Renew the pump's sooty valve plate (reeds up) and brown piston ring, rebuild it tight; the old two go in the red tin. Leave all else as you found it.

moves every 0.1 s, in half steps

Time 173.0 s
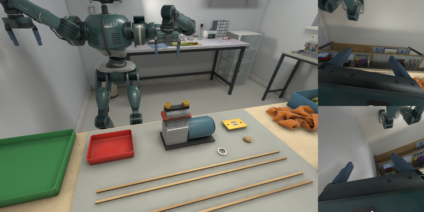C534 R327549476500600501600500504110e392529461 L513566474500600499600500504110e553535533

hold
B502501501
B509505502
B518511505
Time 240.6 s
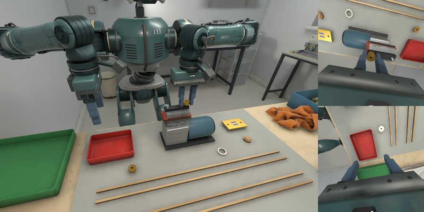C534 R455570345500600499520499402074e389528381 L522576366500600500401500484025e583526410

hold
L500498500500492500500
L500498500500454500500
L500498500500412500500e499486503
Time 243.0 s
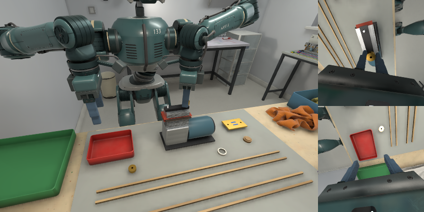C534 R455570345500600499520499402074e389528381 L521576366499600501516499599024e579508414

L502498495497384499500
L502498495497392499500
L503498497497432499500
L503498497499474498500
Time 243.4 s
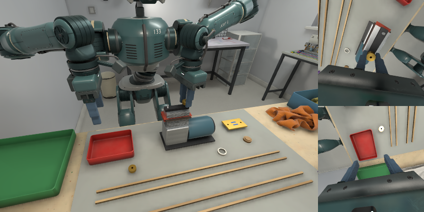C534 R455570345500600499520499402074e389528381 L521576366499600500456499590024e577504415

hold
hold
L503498497497544499510e502502499
L503498497499586498507
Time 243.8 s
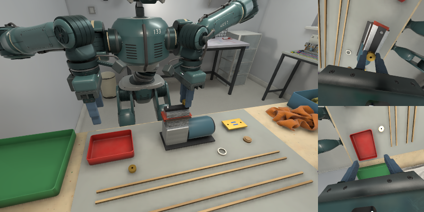C534 R455570345500600499520499402074e389528381 L521575366500600500474500597029e577504415

L503498497499606498500
L502502499502608499500e509520495
L501500502500608500500
L500500500500608500500
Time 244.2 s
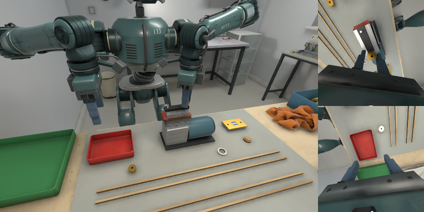C534 R455570345500600499520499402074e389528380 L522575366500600499550501587031e579509414

L500502500502606499500e507520495
L500502500502606499500
L500500500502608499500
L500500500500608500500e505516496
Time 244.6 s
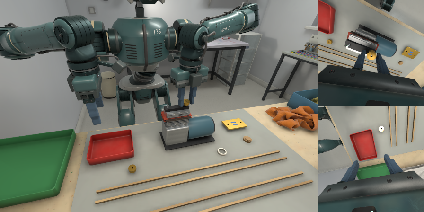C534 R455570345500600499520499402074e389528381 L522575366500600500596500527031e580513413

L500500500500606500500
L500500500500606500500
L500502500502606499500e503512497
L501502502502608499500
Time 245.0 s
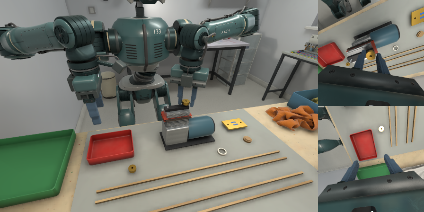C534 R455570345500600499520499402074e389528381 L522575366500600500592500460031e581516412

L500500500500608500500
L500500500500606500500
L500500500502606499500e501510497
L500500500502608499500
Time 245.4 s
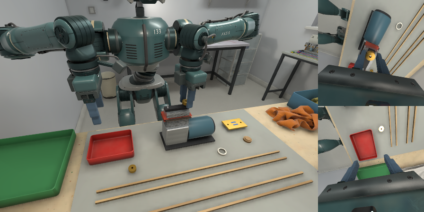C534 R455570345500600499520499402074e389528380 L522575366500600500528500404031e582520411

L500498500500608500500
L500500500500606500500e501512497
L500502500500606500500
L500500500502606499500
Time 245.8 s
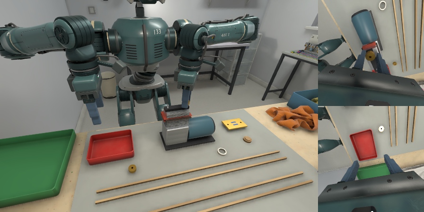C534 R455570345500600499520499402074e389528381 L522575366500600500462500408031e582522411

L500500500502608499500e501510497
L500500500500600500500
L500500500500564500500
L500500500500524500500
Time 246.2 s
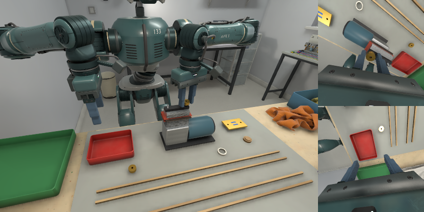C534 R455570345500600499520499402074e389528380 L522575366500600500412500452031e582525410

hold
L500500500500500500483
hold
hold
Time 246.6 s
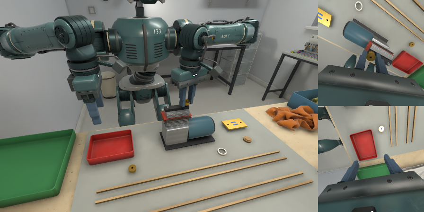C534 R455570345500600499520499402074e389528380 L522575366500600500412500452025e582525410

hold
L500500500500492500500
L500500500500456500500
L500500500498418501500e499486503
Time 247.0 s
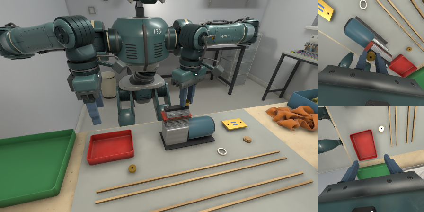C534 R455570345500600499520499402074e389528381 L522575366500600500419500441025e582525410

L497500499498398501500
L497500499498394501500
L497500499498392501500e497484503
L497500497498392501500
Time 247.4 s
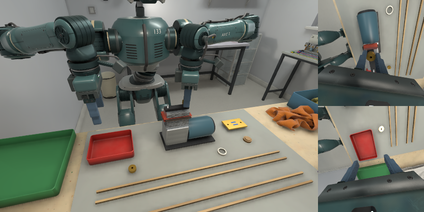C534 R455570345500600499520499402074e389528380 L522575366500600500481500402025e582521411

L497500497497394499500
L497500497497394499500
L499500496498392501500e497482503
L498500494496392501500
